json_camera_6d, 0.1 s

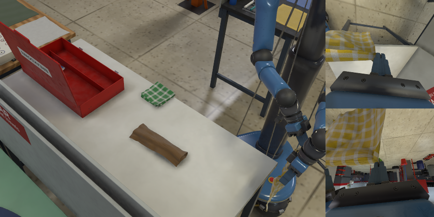R 583 158 1392, 42 90 12, 70 -41 58, 3. L 453 267 1278, -39 73 56, -60 27 -76, 2. Base. Camera 1305, 3 -69 -72
{"right": {"position": [0.583, 0.158, 1.392], "rotation": [-0.574, 0.156, 0.803, 0.704, -0.407, 0.582], "gripper": 0.003}, "left": {"position": [0.453, 0.267, 1.278], "rotation": [0.703, 0.629, -0.332, -0.596, 0.267, -0.757], "gripper": 0.002}, "base": [0.000, 0.000, 0.000]}

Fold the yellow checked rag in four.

{"right": {"position": [0.569, 0.157, 1.409], "rotation": [-0.596, 0.110, 0.796, 0.700, -0.415, 0.581], "gripper": 0.005}, "left": {"position": [0.439, 0.265, 1.296], "rotation": [0.711, 0.604, -0.360, -0.611, 0.277, -0.742], "gripper": 0.001}, "base": [0.000, 0.000, 0.000]}
